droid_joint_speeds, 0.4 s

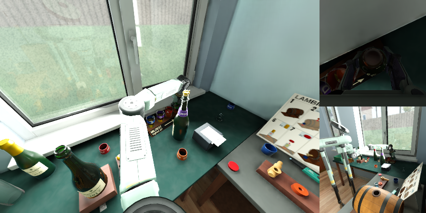R joints -16 98 94 70 95 80 -56, 886 -207 60, 28 1 -96, 1 -100 0, 52. Torso joints 597. Base. Head -6 38. Camera 242 -9 579, 78 -8 -61, -11 -99 0

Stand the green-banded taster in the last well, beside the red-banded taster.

[0.00, 0.00, 0.00, 0.00, 0.00, 0.00, 0.00, 0.47, 0.000, 0.000, 0.000, 0.000, 0.00, 0.00]
